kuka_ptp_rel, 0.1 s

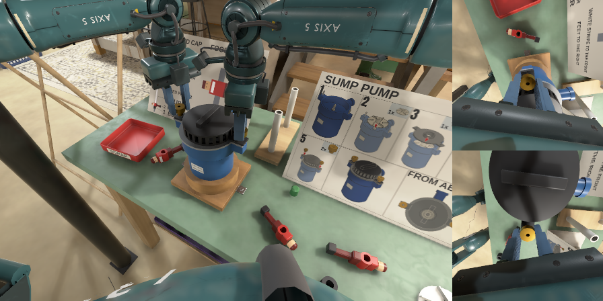R joints 107 2 -102 75 -71 83 -19, 468 58 217, 0 0 -100, 100 -1 0, 26. L joints 102 40 -99 85 -80 91 92, 522 214 216, -1 0 -100, 74 -68 0, 26. Torso joints 393. Base. Head 11 46. Camera 108 16 523, 68 14 -72, 20 -98 0

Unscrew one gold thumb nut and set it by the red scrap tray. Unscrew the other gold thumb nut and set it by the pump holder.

R: PTP_REL {A1 0.62, A2 -0.42, A3 -0.38, A4 -0.98, A5 0.98, A6 0.26, A7 7.14}
R: GRIP(41.2)
L: PTP_REL {A1 -0.16, A2 -0.27, A3 0.75, A4 -0.81, A5 0.08, A6 0.80, A7 -8.17}
L: GRIP(41.2)
